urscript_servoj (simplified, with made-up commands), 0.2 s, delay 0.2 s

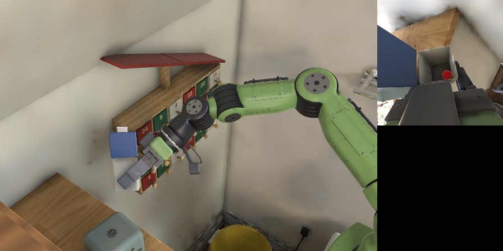R joints 34 70 71 84 7 27 -31, 570 179 1180, 32 80 -50, 49 -59 -64, 60. Torso joints 377. Camera 101 579 1846, 45 -62 -64, -80 -59 0
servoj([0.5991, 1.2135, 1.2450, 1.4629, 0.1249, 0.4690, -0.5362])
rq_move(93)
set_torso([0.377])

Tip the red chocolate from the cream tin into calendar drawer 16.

servoj([0.6640, 1.2176, 1.2836, 1.5637, 0.1872, 0.3058, -0.2976])
rq_move(120)
